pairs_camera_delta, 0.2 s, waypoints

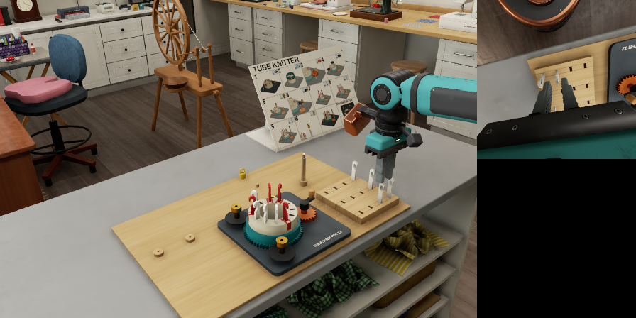R 363 42 1100, 5 88 46, -82 30 -49, 19. Camera 674, -5 -88 -46

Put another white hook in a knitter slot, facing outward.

position x=-1 y=+10 z=+5
